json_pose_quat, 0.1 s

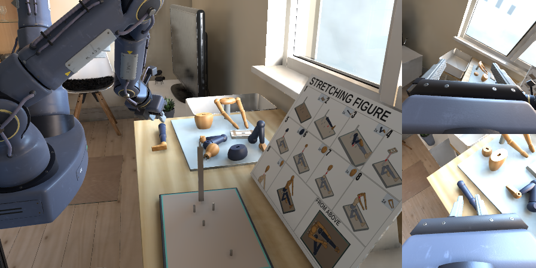R 386 197 84, 37 62 -70, 83 -55 -5, 28. L 230 435 263, 98 19 -9, 21 -92 33, 110. Base. Camera 317 -891 462, 18 91 -38, 98 -20 -2
{"right": {"position": [0.386, 0.197, 0.084], "rotation": [0.206, -0.816, -0.427, -0.332], "gripper": 0.028}, "left": {"position": [0.230, 0.435, 0.263], "rotation": [0.046, 0.712, 0.193, 0.674], "gripper": 0.110}, "base": [0.000, 0.000, 0.000]}

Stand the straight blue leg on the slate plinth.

{"right": {"position": [0.381, 0.186, 0.090], "rotation": [0.191, -0.837, -0.355, -0.370], "gripper": 0.025}, "left": {"rotation": [0.046, 0.712, 0.192, 0.674]}}
